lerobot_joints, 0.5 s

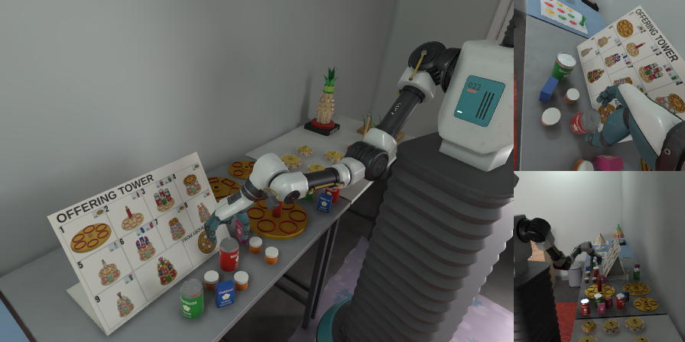R joints 35 -4 62 -18 -63 26, 633 -236 112, 0 0 -100, 93 -36 0, 67, tips 15 5 124, 23 88 125, 6 88 125, -10 41 66, -21 39 59. Torso joints 445. Base. Camera 967 359 721, -49 -71 -50, -84 54 6
{"j1.pos": 34.9, "j2.pos": -3.7, "j3.pos": 61.7, "j4.pos": -18.4, "j5.pos": -62.7, "j6.pos": 25.8, "grip.pos": 70, "thumb_x.pos": 14.8, "thumb_y.pos": 5.4, "thumb_z.pos": 124.5, "index_x.pos": 23.5, "index_y.pos": 87.6, "index_z.pos": 124.9, "middle_x.pos": 5.8, "middle_y.pos": 87.9, "middle_z.pos": 125.2, "ring_x.pos": -9.7, "ring_y.pos": 40.7, "ring_z.pos": 66.2, "little_x.pos": -21.2, "little_y.pos": 39.5, "little_z.pos": 59.1, "t1.pos": 445.1, "forward.pos": 0.0, "left.pos": 0.0, "turn_left.pos": 0.0}

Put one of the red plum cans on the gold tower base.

{"j1.pos": 34.2, "j2.pos": -3.4, "j3.pos": 55.6, "j4.pos": -19.2, "j5.pos": -55.8, "j6.pos": 28.4, "grip.pos": 70, "thumb_x.pos": 14.8, "thumb_y.pos": 5.5, "thumb_z.pos": 124.5, "index_x.pos": 23.9, "index_y.pos": 88.3, "index_z.pos": 125.2, "middle_x.pos": 5.8, "middle_y.pos": 88.3, "middle_z.pos": 125.1, "ring_x.pos": -9.8, "ring_y.pos": 40.7, "ring_z.pos": 65.8, "little_x.pos": -21.8, "little_y.pos": 39.5, "little_z.pos": 59.0, "t1.pos": 445.1, "forward.pos": 0.1, "left.pos": 0.1, "turn_left.pos": 0.0}
